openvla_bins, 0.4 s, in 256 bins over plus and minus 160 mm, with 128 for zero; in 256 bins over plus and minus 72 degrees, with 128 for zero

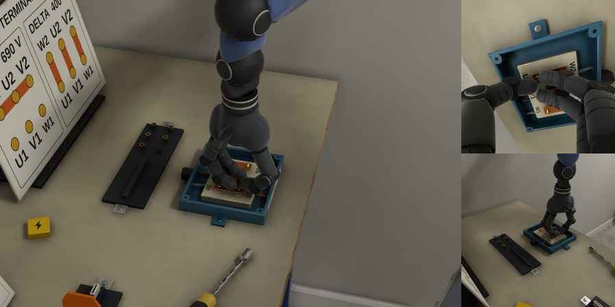R 18 57 1391, 1 77 63, -84 -34 43, 0, tips 0 -12 159, 15 10 161, -15 8 159. Base. Camera 1718, 2 -80 -60

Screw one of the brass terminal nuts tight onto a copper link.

127 126 128 128 116 119 2 128 125 130 128 133 130 128 130 128 128 128 128
